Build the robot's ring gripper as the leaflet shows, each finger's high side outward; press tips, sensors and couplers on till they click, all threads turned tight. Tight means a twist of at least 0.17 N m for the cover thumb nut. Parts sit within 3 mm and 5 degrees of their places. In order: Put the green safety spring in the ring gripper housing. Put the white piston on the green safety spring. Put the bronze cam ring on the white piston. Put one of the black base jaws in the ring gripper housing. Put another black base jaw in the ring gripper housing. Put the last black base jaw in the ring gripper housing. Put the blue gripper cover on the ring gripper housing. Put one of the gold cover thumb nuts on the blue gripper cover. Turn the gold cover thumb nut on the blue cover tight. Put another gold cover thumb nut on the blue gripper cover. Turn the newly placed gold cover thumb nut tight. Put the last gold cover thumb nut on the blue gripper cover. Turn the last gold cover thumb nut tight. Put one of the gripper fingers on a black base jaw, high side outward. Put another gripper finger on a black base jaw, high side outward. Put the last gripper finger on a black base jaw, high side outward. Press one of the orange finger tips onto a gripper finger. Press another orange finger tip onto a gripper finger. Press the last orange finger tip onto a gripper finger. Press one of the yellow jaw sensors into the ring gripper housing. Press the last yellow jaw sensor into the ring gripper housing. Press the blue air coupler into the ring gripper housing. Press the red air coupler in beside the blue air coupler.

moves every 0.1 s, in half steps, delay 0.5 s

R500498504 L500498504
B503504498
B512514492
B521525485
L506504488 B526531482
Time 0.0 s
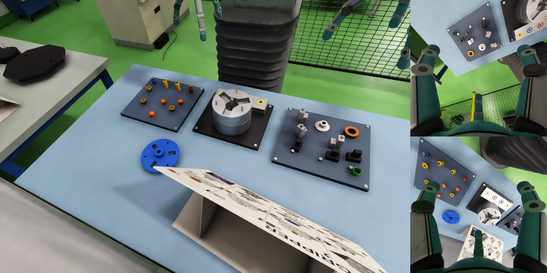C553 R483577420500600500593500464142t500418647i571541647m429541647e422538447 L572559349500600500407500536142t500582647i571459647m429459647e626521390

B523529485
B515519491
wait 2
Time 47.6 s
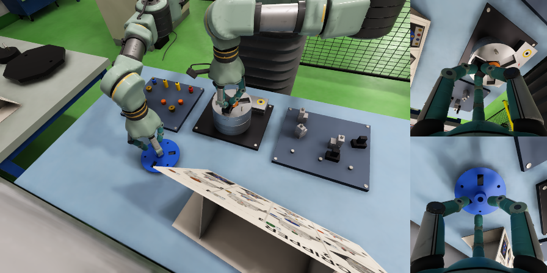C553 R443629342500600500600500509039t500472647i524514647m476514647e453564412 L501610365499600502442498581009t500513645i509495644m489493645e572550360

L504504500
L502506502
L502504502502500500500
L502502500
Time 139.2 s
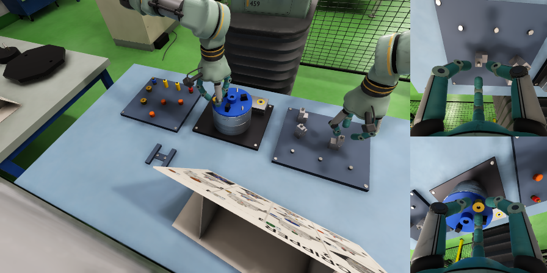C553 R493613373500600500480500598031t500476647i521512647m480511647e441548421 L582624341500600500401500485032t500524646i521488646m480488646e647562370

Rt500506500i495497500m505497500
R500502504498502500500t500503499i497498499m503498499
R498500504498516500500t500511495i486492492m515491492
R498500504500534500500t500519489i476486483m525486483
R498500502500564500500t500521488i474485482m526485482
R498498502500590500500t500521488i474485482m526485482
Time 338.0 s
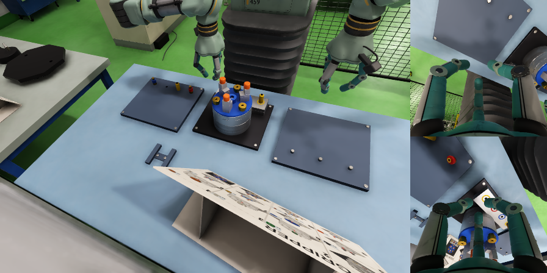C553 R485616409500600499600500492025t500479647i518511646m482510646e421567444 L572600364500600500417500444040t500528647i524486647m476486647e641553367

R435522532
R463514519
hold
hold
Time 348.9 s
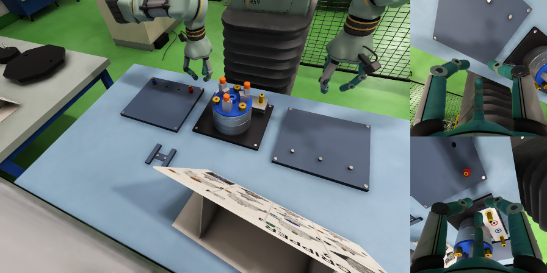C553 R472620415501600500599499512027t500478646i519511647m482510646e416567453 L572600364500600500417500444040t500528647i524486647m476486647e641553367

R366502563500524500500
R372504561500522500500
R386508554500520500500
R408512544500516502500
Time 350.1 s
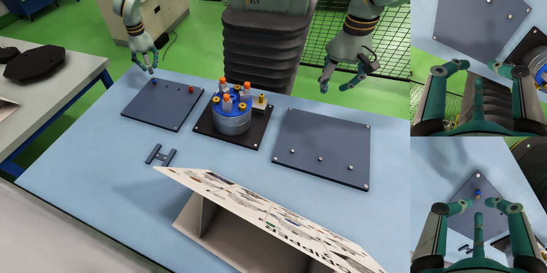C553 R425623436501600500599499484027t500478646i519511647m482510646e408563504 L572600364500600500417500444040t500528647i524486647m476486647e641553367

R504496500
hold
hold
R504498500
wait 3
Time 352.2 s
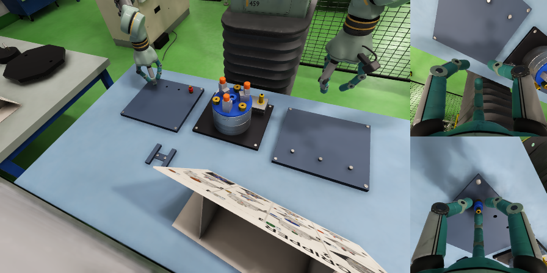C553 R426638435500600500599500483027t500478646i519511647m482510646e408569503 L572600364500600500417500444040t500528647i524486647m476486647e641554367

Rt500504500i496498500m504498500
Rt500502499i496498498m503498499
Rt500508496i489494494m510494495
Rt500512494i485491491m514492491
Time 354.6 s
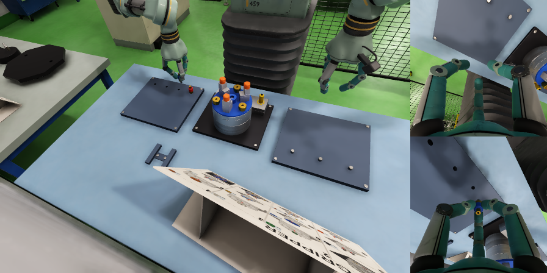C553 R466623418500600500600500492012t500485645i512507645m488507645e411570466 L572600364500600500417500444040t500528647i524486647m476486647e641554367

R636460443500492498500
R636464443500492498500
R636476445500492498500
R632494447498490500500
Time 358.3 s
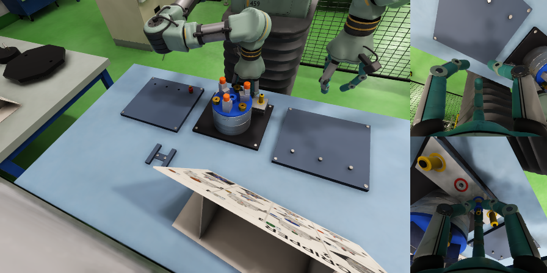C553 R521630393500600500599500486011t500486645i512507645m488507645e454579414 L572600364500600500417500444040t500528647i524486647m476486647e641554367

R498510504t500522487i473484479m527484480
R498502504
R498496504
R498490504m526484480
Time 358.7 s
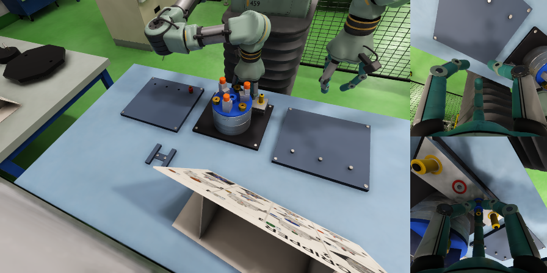C553 R521631393500600500599500483011t500486645i511507645m489507644e454580414 L572600364500600500417500444040t500528647i524486647m476486647e641554367

R498490504
R498488504
hold
hold
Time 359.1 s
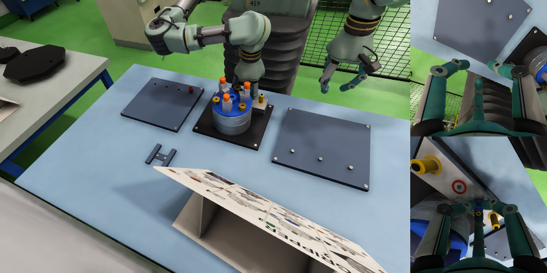C553 R521631393500600500599500483011t500487645i511507645m489507645e454580414 L572600363500600500417500444040t500528647i524486647m476486647e641554367

hold
Rt500511494i485491491m515491491
Rt500499500i499500500m501500500
Rt500499500i501501500m499501500
Rt500498499i502501499m498501499
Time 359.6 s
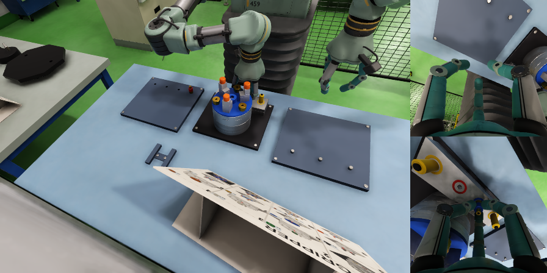C553 R521631393500600500599500484011t500487645i511507645m488507645e454580414 L572600363500600500417500444040t500528647i524486647m476486647e641554367

Rt500497500i503501499m498501499
hold
hold
Ri502501500m499500500
R500488502t500498501i502501501m498501501
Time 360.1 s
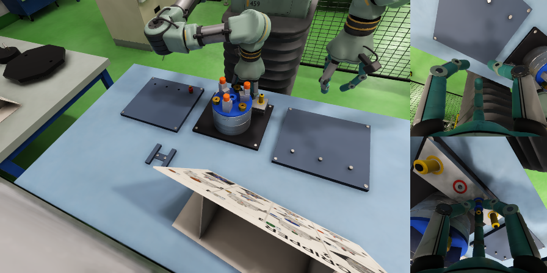C553 R520630394500600500599500484016t500484645i513508646m486509646e454579414 L572600364500600500417500444040t500528647i524486647m476486647e641554367

R500470502t500497501i503501501m497501501
R498446504t500497501i502501501
R494424506i502501501
R474412513
R445408526t500499500
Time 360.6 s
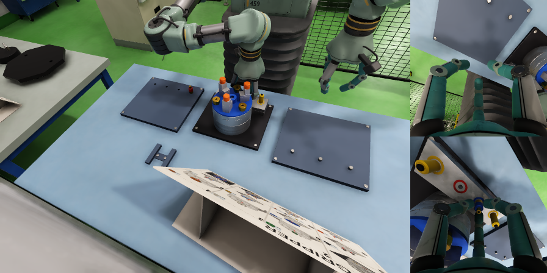C553 R520630394500600500599500484021t500482645i516510645m484510645e454579414 L572600364500600500417500444040t500528647i524486647m476486647e641554367

R412428541
R386460554
R370490561
R362510563
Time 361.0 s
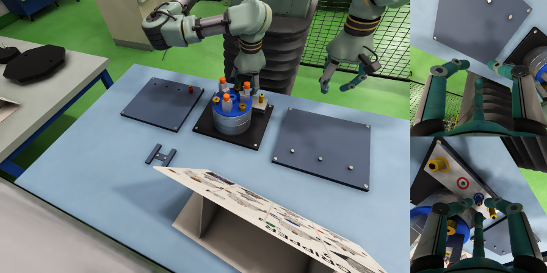C553 R519619394500600500599500483026t500479646i519511647m482511646e453573413 L572600364500600500417500444040t500528647i524486647m476486647e641554367

R360518563
R360522565
R362524565
R364528565
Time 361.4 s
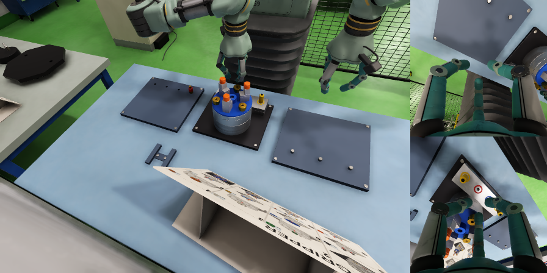C553 R502612402500600500599500484027t500478646i519511647m482511646e439567422 L572600364500600500417500444040t500528647i524486647m476486647e641554367

R384534556
R416542541
R449540526
hold
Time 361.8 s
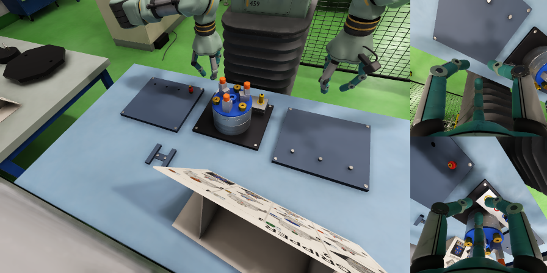C553 R483615410500600500599500484027t500478646i519511647m482511646e422568442 L572600364500600500417500444040t500528647i524486647m476486647e641554367

hold
hold
hold
hold
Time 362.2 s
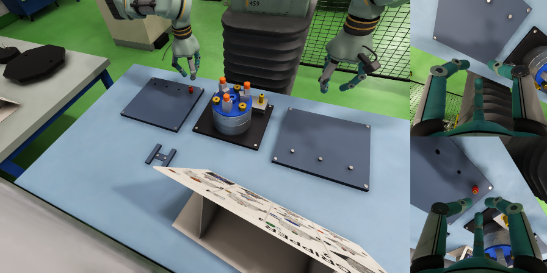C553 R467622417500600500599500484027t500478646i519511647m482511646e413570460 L572600364500600500417500444040t500528647i524486647m476486647e641554367

hold
R500498502
hold
R502500500
hold
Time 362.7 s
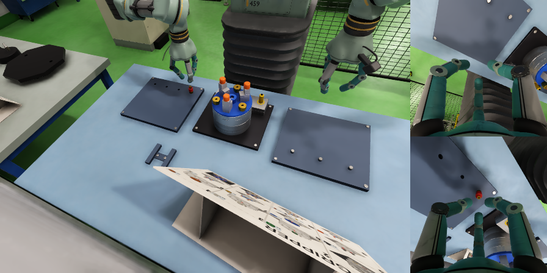C553 R466623417500600500599500484027t500478646i519511647m482511646e413571462 L572600364500600500417500444040t500528647i524486647m476486647e641554367

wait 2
R502516502
R504534504
R504556504
R502568502
R502566502
R500554502
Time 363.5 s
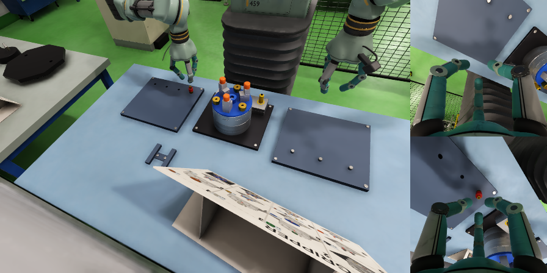C553 R466624417500600500599500484027t500478646i519511647m482511646e413571462 L572600364500600500417500444040t500528647i524486647m476486647e641554367

R500532502
hold
hold
hold
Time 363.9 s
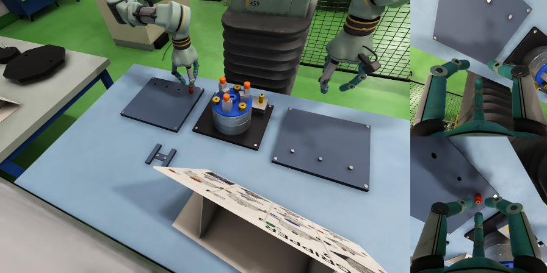C553 R467633417500600501599500484027t500478646i519511647m482511646e414577462 L572600364500600500417500444040t500528647i524486647m476486647e641554367

R502500502
hold
Rt500504500i496498500m502498500
R500498502m503498500
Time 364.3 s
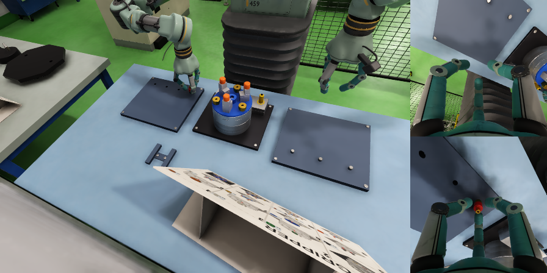C553 R467638417500600500599500484027t500478646i519511647m482511646e414579463 L572600364500600500417500444040t500528647i524486647m476486647e641554367

Rt500504501i495497500
Rt500504501i496498500m504498501
Rt500501500i498499499m501499500
Rt500508496i490494495m509495496
Rt500503499i497498499m503499499
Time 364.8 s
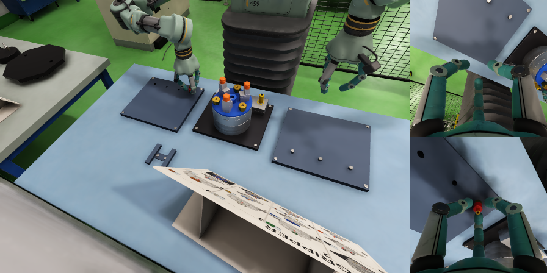C553 R467638417500600500599500483022t500481646i516510647m483510646e414579463 L572600364500600500417500444040t500528647i524486647m476486647e641554367

Rt500506498i494496497m507496497
Rt500510496i488493494m512493494
Rt500512494i485492491m515491491
Rt500510495i488493493m512493493
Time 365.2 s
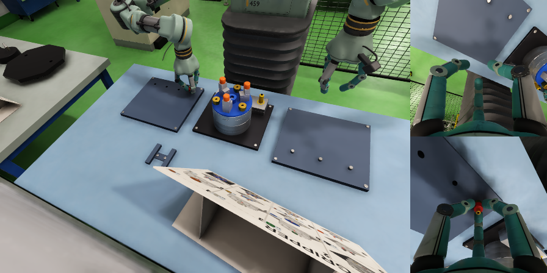C553 R467638417500600500599500484014t500484646i512507646m486508646e414579463 L572600364500600500417500444040t500528647i524486647m476486647e641554367

Rt500508496i491494495m510494495
R502496502t500507497i492495496m509495496
R502484502m508495496
R504470500500498500500t500507497i493496496
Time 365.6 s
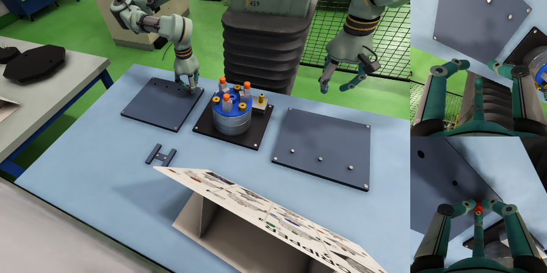C553 R467638417500600500599500484012t500486646i511507646m487507646e414579463 L572600364500600500417500444040t500528647i524486647m476486647e641554367

R522456493500490500500t500506497m507496496
R543450482500482500500t500505498i494497497m506496497
R571444471500470498500
R591438463500462500500
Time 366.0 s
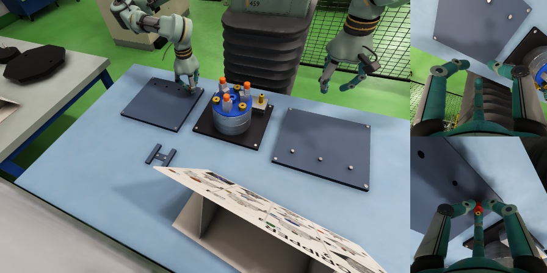C553 R467637417500600500599500484013t500486646i511507646m487508646e414579463 L572600364500600500417500444040t500528647i524486647m476486647e641554367

R602434456500456500500
R608432456500454500500
R610432456500452500500i495497498m506497497
R612434456498452498500
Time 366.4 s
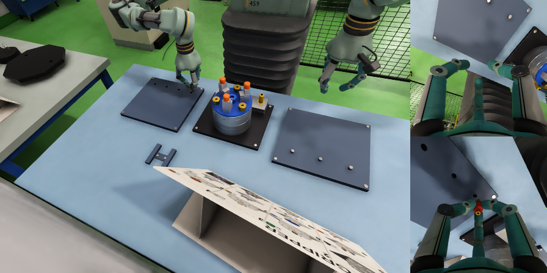C553 R474630414500600500600500494013t500485647i511507646m487508646e416576456 L572600364500600500417500444040t500528647i524486647m476486647e641554367

R612446456500452498500
R608468458500454498500t500504498i495497497m505497497
R589510465500462500500i496497497
R563548476500472500500i496497498m504497498
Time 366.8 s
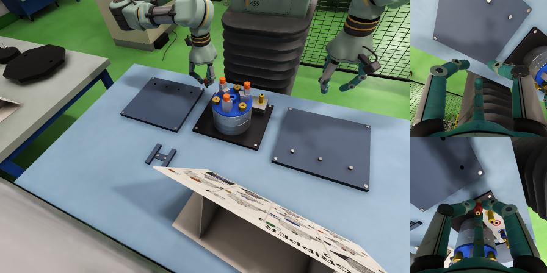C553 R490620407500600500598500518013t500485647i512507646m487508646e425570438 L572600364500600500417500444040t500528647i524486647m476486647e641554367

R536564487498484500500t500505498i494496497m506496497
R516562495t500508497i491495496m509494496
R506540500498496498500i491494495m510494495
Ri492495495m509494495
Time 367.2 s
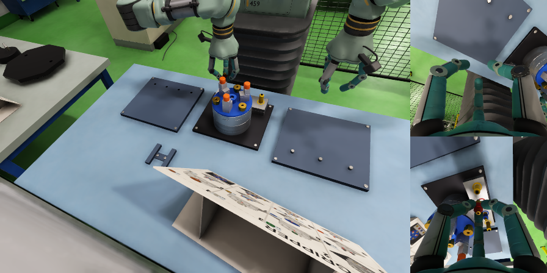C553 R505615401500600501592500539013t500485647i512507646m487508646e439565423 L572600364500600500417500444040t500528647i524486647m476486647e641554367

R500506504t500506497i493496496m507495496
Rt500505497i495497497m506496497
Rt500504498i496497498m505497498
hold
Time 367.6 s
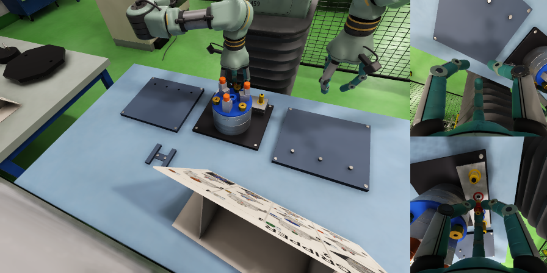C553 R509625399500600500589500545013t500486647i511507646m487508646e443571420 L572600364500600500417500444040t500528647i524486647m476486647e641554367

Rt500506497i493496496m508496496
Rm508495496
hold
Rt500507497i492495496m509495495
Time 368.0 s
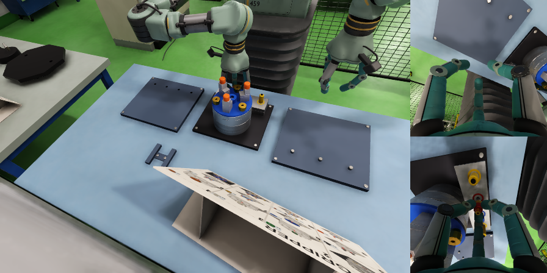C553 R509626399501600500589499546013t500485646i512507646m486508646e443572420 L572600364500600500417500444040t500528647i524486647m476486647e641554367

Rt500508497m510494495
Ri491494495
hold
Ri492495496m509494496
Rt500506497i493496497m508495496
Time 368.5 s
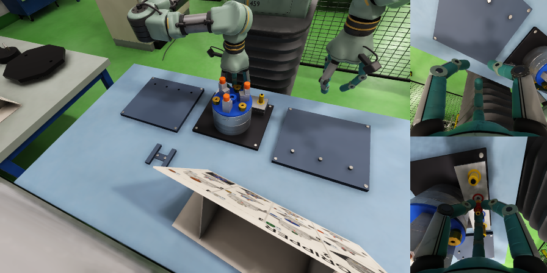C553 R509626399501600500589499546013t500485646i511507646m487508646e442572420 L572600364500600500417500444040t500528647i524486647m476486647e641554367

Ri494496497m507496496
R498500504t500510495i489493494m512492493
R496504504t500516491i481489487m519488487
R496506504500504500500t500519489i477487483m523486483
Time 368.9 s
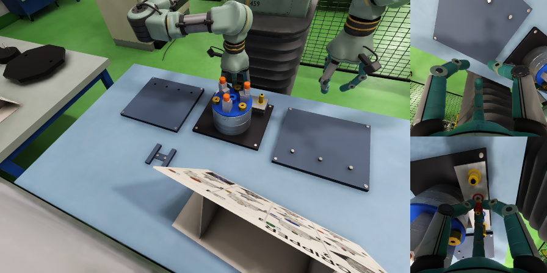C553 R509626399501600500589499546012t500486647i511507646m487508646e442572420 L572600364500600500417500444040t500528647i524486647m476486647e641554367

R496508502500510500500t500520489m524486483
R498510502500516500500t500521488i476486482m526485481
R498510502500520500500t500522487i475485481m527484480
R500510502500524500500
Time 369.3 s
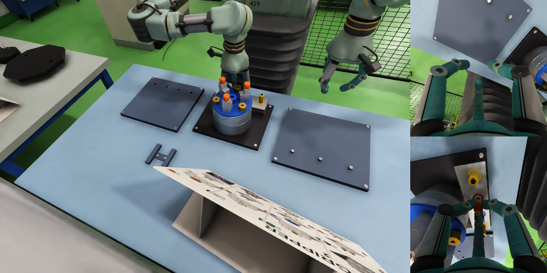C553 R509626399501600500589499546012t500486646i511507646m487508646e442572420 L572600364500600500417500444040t500528647i524486647m476486647e641554367

R500510502500526500500
R500514504500522500500
R498518504
R498520504500508500500
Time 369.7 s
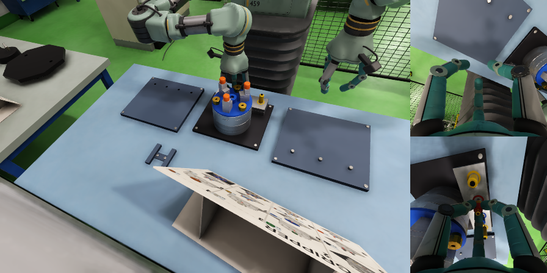C553 R509628399501600500591499541011t500487646i510507645m487507646e442574421 L572600364500600500417500444040t500528647i524486647m476486647e641554367

R498522504
R498522502
R498522502500500500500i474485480m527483479
R498514502t500523486i473484479m528483479
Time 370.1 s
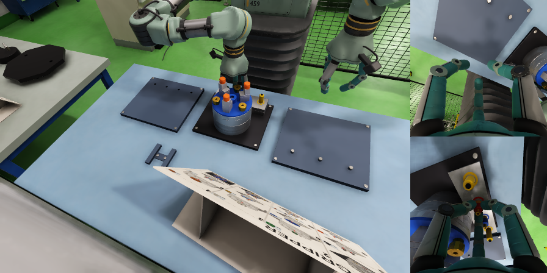C553 R509630399501600500596499529011t500487646i510507645m488507646e442576421 L572600364500600500417500444040t500528647i524486647m476486647e641554367

R498506502
R498498502
R498494502
R498490502
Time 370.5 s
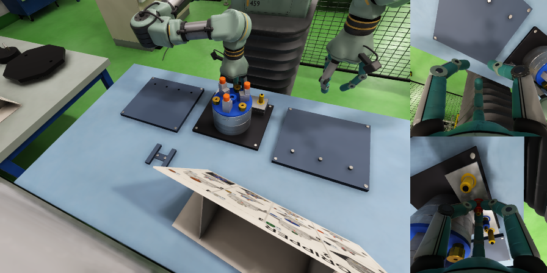C553 R509631399501600500596499527010t500487645i510507645m488508645e442577421 L572600364500600500417500444040t500528647i524486647m476486647e641554367

hold
R498490502
hold
hold
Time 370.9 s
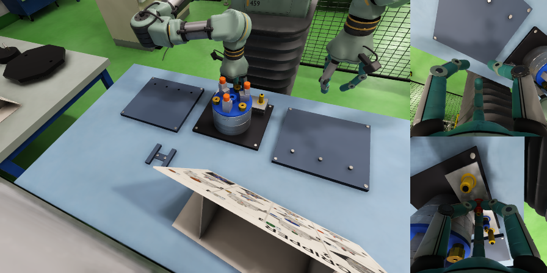C553 R509631399501600500596499527010t500487645i510507645m488508645e442577421 L572600364500600500417500444040t500528647i524486647m476486647e641554367

Rt500512494i485491491m516490491
Rt500499500i499500500m501500500
Rt500499500i501501500m499501500
Rt500498499i502501499m498501499
Rt500497500i502501499m497501499
R500496504t500492500i507504499m493503499
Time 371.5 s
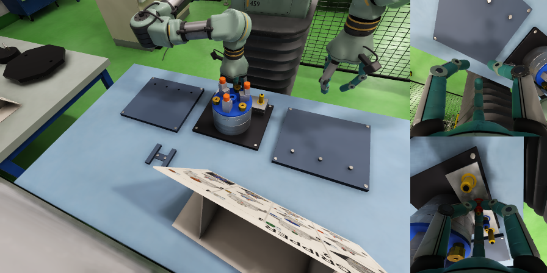C553 R509631399501600500596499527011t500487646i511507646m487508646e442577421 L572600364500600500417500444040t500528647i524486647m476486647e641554367

Rt500489501i510505501m491505501
R500498504i509504501m493503501
Rt500495501m496502501
Rt500498500
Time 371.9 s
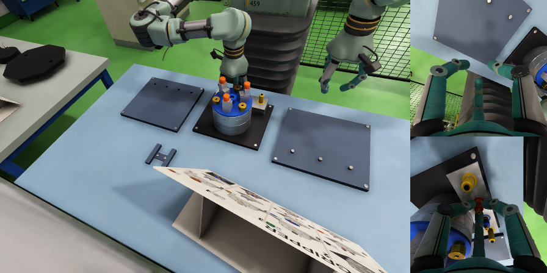C553 R509630399501600500596499527017t500484645i514509646m485510646e442576421 L572600364500600500417500444040t500528647i524486647m476486647e641554367

R500490504
R500472502t500499500
R498448504
R492428504
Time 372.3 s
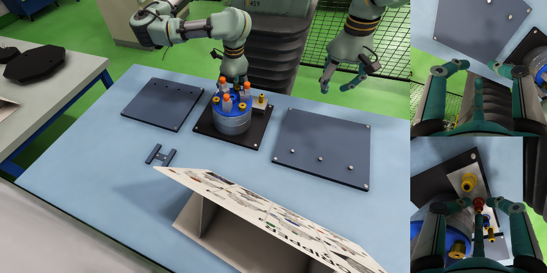C553 R509630399501600500596499527037t500473647i523513646m477514647e442576421 L572600364500600500417500444040t500528647i524486647m476486647e641554367

R474414511
R445408522
R415414531
R388430542
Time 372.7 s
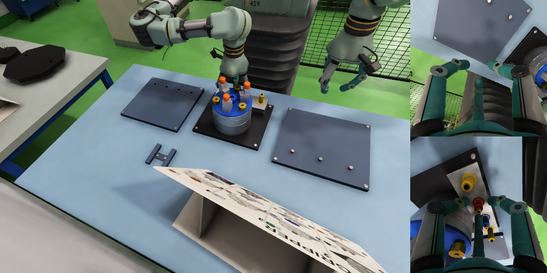C553 R509628399501600500596499527039t500472647i524514646m476514647e442574421 L572600364500600500417500444040t500528647i524486647m476486647e641554367

R374446547
R366458549
R364464551
R362464551
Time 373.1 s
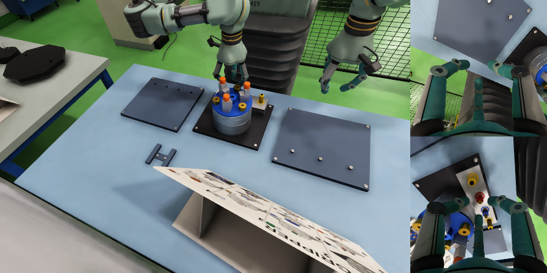C553 R503614401501600500596499527039t500472647i524514646m476514647e437565424 L573600363500600500417500444040t500528647i524486647m476486647e641554367

R364466551500500502500
R366466549
R380470545
R399476538
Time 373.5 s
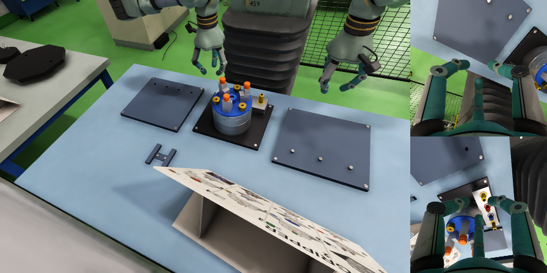C553 R485607407501600500596499527039t500472647i524514646m476514647e422559442 L572600364500600500417500444040t500528647i524486647m476486647e641554367

R429482527
R461488518
hold
R496496504
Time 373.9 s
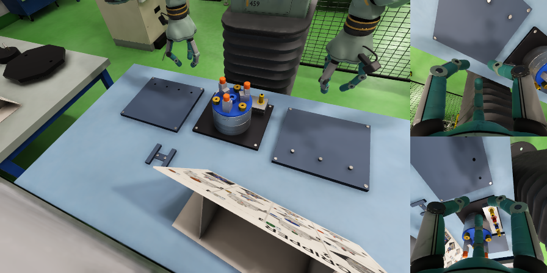C553 R462602415501600499596499527039t500472647i524514646m476514647e412554464 L572600364500600500417500444040t500528647i524486647m476486647e641554367

hold
R500498502
hold
hold
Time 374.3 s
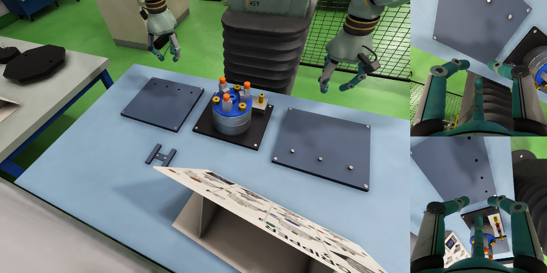C553 R453600418501600500596500527039t500472647i524514646m476514647e410553472 L572600364500600500417500444040t500528647i524486647m476486647e641554367

hold
hold
hold
hold
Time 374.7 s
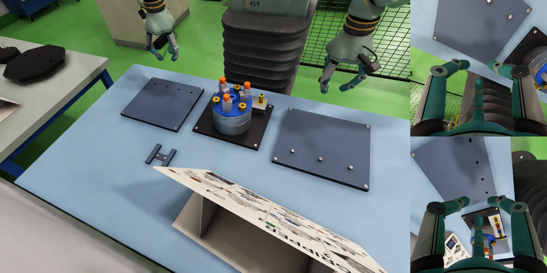C553 R453600418500600500596500527039t500472647i524514646m476514647e410553473 L572600364500600500417500444040t500528647i524486647m476486647e641554367

hold
hold
hold
hold
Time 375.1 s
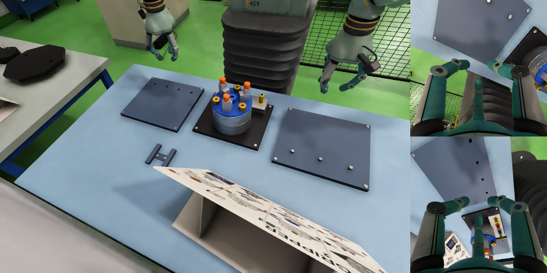C553 R453600418500600500596500527039t500472647i524514646m476514647e410553473 L572600364500600500417500444040t500528647i524486647m476486647e641554367

hold
hold
hold
hold
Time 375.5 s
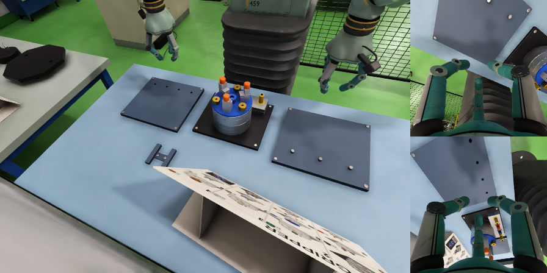C553 R453600418500600500596500527039t500472647i524514646m476514647e410553473 L572600364500600500417500444040t500528647i524486647m476486647e641554367

done
